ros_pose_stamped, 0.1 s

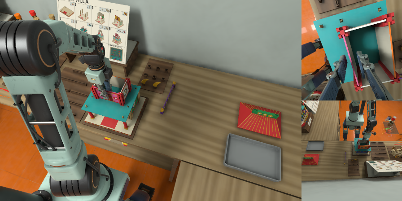R 407 123 993, 0 0 -100, 100 0 0, 28. Base. Camera -15 -245 1745, 50 19 -85, 31 -95 -3
pose: {position: {x: 0.4074, y: 0.1234, z: 0.9934}, orientation: {x: 0.707, y: 0.707, z: 0.000, w: 0.001}}
gripper: {position: 0.0280}
base: {forward: 0.0000, left: 0.0000, turn_left: 0.000}

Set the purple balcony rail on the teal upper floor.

pose: {position: {x: 0.4077, y: 0.1225, z: 1.0084}, orientation: {x: 0.707, y: 0.707, z: 0.000, w: 0.001}}
base: {forward: -0.0001, left: 0.0000, turn_left: 0.000}
